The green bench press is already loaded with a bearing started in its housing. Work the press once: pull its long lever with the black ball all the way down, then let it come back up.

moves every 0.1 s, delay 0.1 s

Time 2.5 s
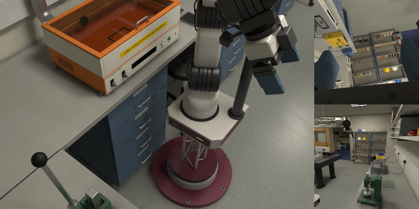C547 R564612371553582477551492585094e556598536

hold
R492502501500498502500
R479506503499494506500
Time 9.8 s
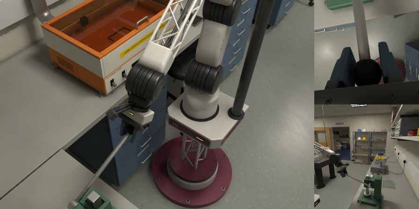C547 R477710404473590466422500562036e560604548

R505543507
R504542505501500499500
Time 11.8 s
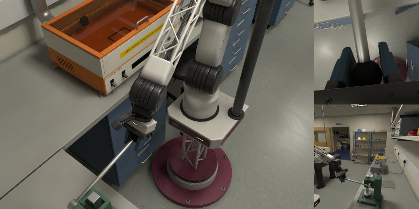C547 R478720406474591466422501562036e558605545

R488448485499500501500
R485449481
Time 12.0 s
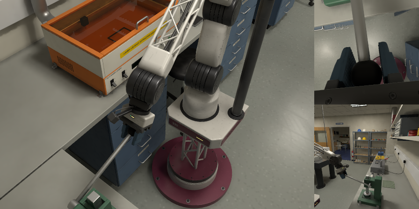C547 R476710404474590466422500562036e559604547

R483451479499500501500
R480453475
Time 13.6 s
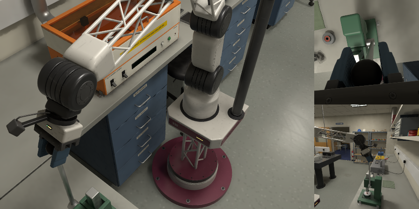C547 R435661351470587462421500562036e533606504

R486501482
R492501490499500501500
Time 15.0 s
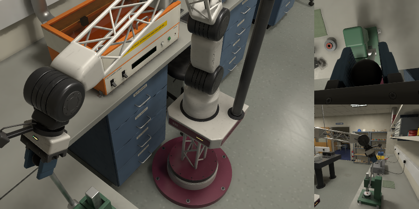C547 R430662345469586460421500562039e528609497

hold
R501496501500500500514
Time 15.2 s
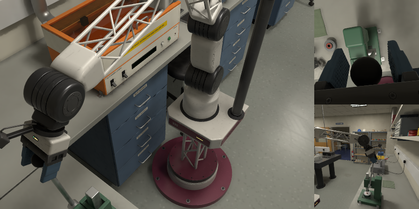C547 R430662345469586461421500562060e528609497

R505488506
R510479514500500500506
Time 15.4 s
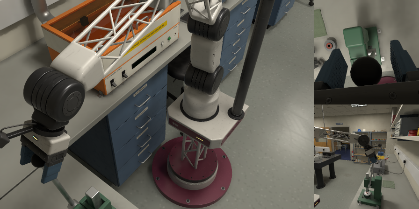C547 R430662345469587461421500562073e529609497

R517473522
R522474527501500499506
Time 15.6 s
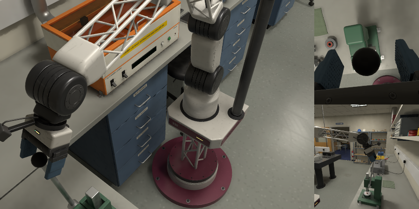C547 R432657348469586460421500562079e530607500

R525474531
R526479533502500499505
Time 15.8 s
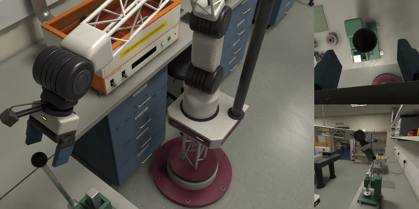C547 R436652353469587461421500562085e534605506

R527481535
R526485533501500499504
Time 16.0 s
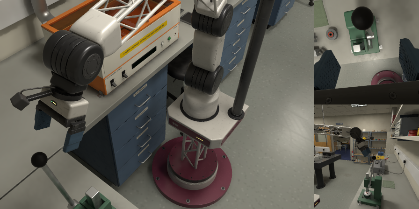C547 R442647360470587462421500562090e539603513

R522488528501500499500
R516493520
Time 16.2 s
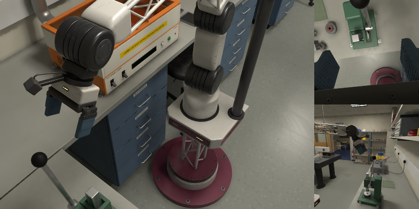C547 R447644367470587462421500562094e543602520

R508496510
hold
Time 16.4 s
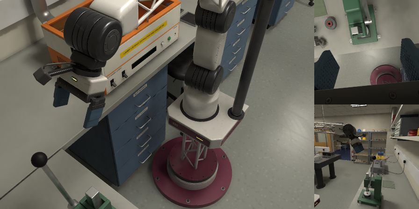C547 R451642371470588463421500562094e546601524

R500501500
hold
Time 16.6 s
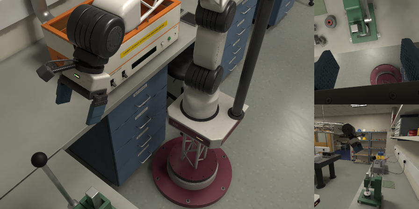C547 R451642372471588463421500562094e547601525

hold
hold
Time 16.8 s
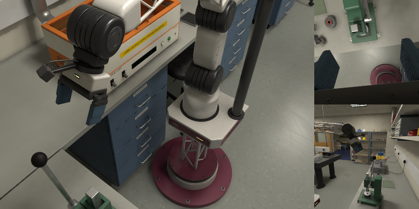C547 R452642372471588463421500562094e547601525

hold
hold
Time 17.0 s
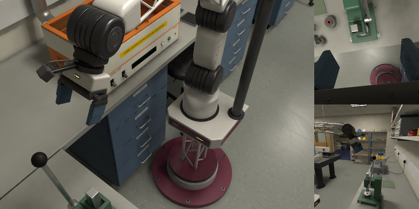C547 R452642372471588463421500562094e547601525

hold
hold
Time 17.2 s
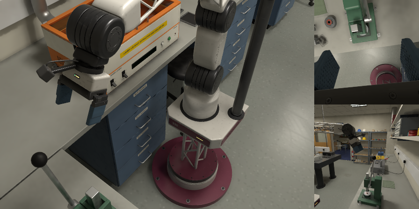C547 R452642372471588463421500562094e547601525

done
